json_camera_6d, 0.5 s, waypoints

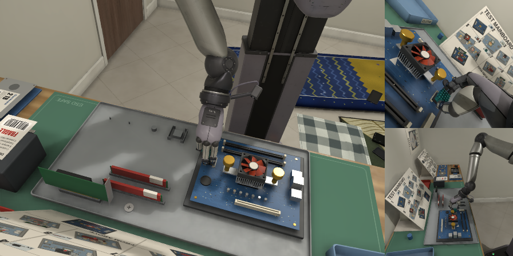R 42 59 649, -3 70 71, -25 68 -68, 20, tips 13 22 104, 20 54 106, 6 54 105, -8 36 47. Base. Camera 1361, 6 -69 -73
{"arm": {"position": [0.042, 0.059, 0.649], "rotation": [0.967, 0.202, -0.156, -0.254, 0.685, -0.684], "gripper": 0.020, "thumb": [0.013, 0.022, 0.104], "index": [0.020, 0.054, 0.106], "middle": [0.006, 0.054, 0.105], "ring": [-0.008, 0.036, 0.047]}, "base": [0.000, 0.000, 0.000]}

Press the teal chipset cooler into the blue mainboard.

{"arm": {"position": [0.043, 0.061, 0.652], "rotation": [0.968, 0.199, -0.155, -0.251, 0.686, -0.683], "gripper": 0.005, "thumb": [0.014, 0.031, 0.102], "index": [0.019, 0.050, 0.104], "middle": [0.005, 0.049, 0.103], "ring": [-0.008, 0.035, 0.047]}, "base": [0.000, 0.000, 0.000]}
